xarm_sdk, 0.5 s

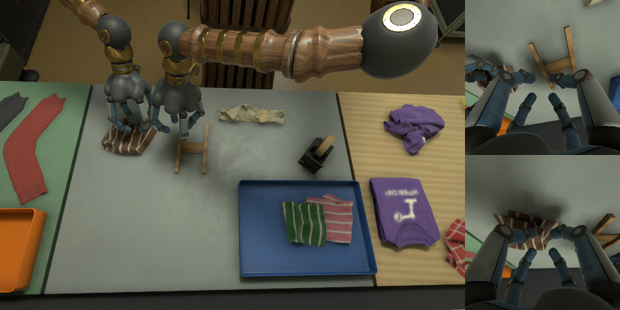R 418 -378 54, 46 1 -89, 64 70 34, 46, tips 0 -33 179, 33 0 179, 0 33 179, -32 0 179. L 451 -234 105, 24 -10 -97, -33 93 -18, 46, tips 0 33 179, 33 0 179, 0 -33 179, -33 0 179. Base. Camera 824 -112 800, -37 7 -93, 1 100 7
right.set_servo_cartesian([418.3, -378.1, 54.0, 159.3, 18.3, 130.8])
right.set_gripper_position(202)
right.move_thumb(0.0, -32.7, 178.7)
right.move_index(32.8, 0.1, 178.8)
right.move_middle(0.0, 33.4, 179.1)
right.move_ring(-32.4, 0.0, 178.8)
left.set_servo_cartesian([451.2, -234.1, 104.7, -169.4, 10.7, -158.5])
left.set_gripper_position(201)
left.move_thumb(0.0, 33.2, 178.7)
left.move_index(33.0, -0.1, 179.1)
left.move_middle(0.3, -32.6, 178.9)
left.move_ring(-33.0, -0.3, 178.7)
base.move(0.0, 0.0, 0.0)

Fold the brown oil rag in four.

right.set_servo_cartesian([419.2, -379.4, 40.8, 159.3, 18.2, 130.8])
right.set_gripper_position(201)
right.move_thumb(0.0, -32.3, 178.5)
right.move_index(33.2, 0.0, 178.8)
right.move_middle(-0.1, 33.5, 179.1)
right.move_ring(-32.9, 0.1, 178.9)
left.set_servo_cartesian([451.4, -234.1, 104.6, -169.4, 10.7, -158.5])
left.set_gripper_position(202)
left.move_thumb(0.0, 33.1, 178.7)
left.move_index(33.3, -0.3, 179.2)
left.move_middle(0.4, -32.7, 178.9)
left.move_ring(-32.3, -0.4, 179.5)
base.move(-0.1, -0.2, 0.0)
